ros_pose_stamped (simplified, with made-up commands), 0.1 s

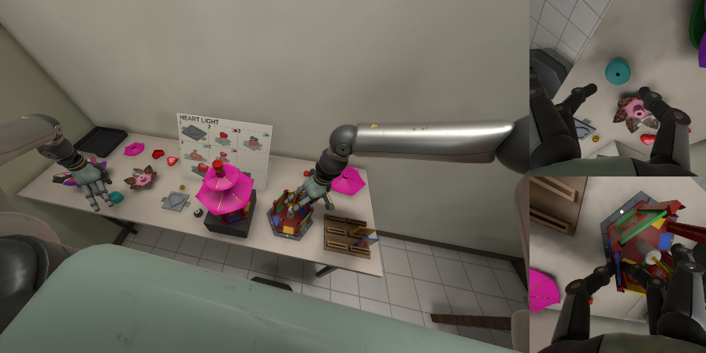R 479 -73 893, -5 9 -99, -51 85 10, 1, tips 0 -10 144, 23 80 144, 0 9 146, -23 84 143. L 371 753 866, -2 -2 -100, 79 61 -3, 62, tips 0 41 145, 23 -103 129, 0 -39 147, -23 -103 129. Base. Head 13 53. Camera 126 19 1497, 58 13 -81, 22 -98 0
right_pose: {position: {x: 0.4792, y: -0.0731, z: 0.8930}, orientation: {x: 0.267, y: -0.962, z: -0.050, w: 0.010}}
right_gripper: {position: 0.0012}
right_thumb: {thumb_x: 0.0000, thumb_y: -0.0101, thumb_z: 0.1444}
right_index: {index_x: 0.0230, index_y: 0.0803, index_z: 0.1444}
right_middle: {middle_x: 0.0000, middle_y: 0.0089, middle_z: 0.1465}
right_ring: {ring_x: -0.0230, ring_y: 0.0838, ring_z: 0.1433}
left_pose: {position: {x: 0.3707, y: 0.7532, z: 0.8655}, orientation: {x: -0.440, y: -0.898, z: 0.012, w: 0.007}}
left_gripper: {position: 0.0618}
left_thumb: {thumb_x: 0.0000, thumb_y: 0.0409, thumb_z: 0.1452}
left_index: {index_x: 0.0230, index_y: -0.1031, index_z: 0.1287}
left_middle: {middle_x: 0.0000, middle_y: -0.0386, middle_z: 0.1468}
left_ring: {ring_x: -0.0230, ring_y: -0.1031, ring_z: 0.1287}
base: {forward: 0.0000, left: 0.0000, turn_left: 0.000}
head: {pan: 0.224, tilt: 0.933}

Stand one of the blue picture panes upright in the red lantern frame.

right_pose: {position: {x: 0.4794, y: -0.0729, z: 0.8925}, orientation: {x: 0.267, y: -0.962, z: -0.050, w: 0.010}}
right_gripper: {position: 0.0047}
right_thumb: {thumb_x: 0.0000, thumb_y: -0.0144, thumb_z: 0.1437}
right_index: {index_x: 0.0230, index_y: 0.0821, index_z: 0.1435}
right_middle: {middle_x: 0.0000, middle_y: 0.0116, middle_z: 0.1458}
right_ring: {ring_x: -0.0230, ring_y: 0.0851, ring_z: 0.1426}
left_pose: {position: {x: 0.3709, y: 0.7533, z: 0.8654}, orientation: {x: -0.441, y: -0.898, z: 0.012, w: 0.007}}
left_thumb: {thumb_x: 0.0000, thumb_y: 0.0404, thumb_z: 0.1451}
left_index: {index_x: 0.0230, index_y: -0.1026, index_z: 0.1283}
left_middle: {middle_x: 0.0000, middle_y: -0.0389, middle_z: 0.1469}
left_ring: {ring_x: -0.0230, ring_y: -0.1026, ring_z: 0.1283}
base: {forward: 0.0000, left: 0.0001, turn_left: 0.000}
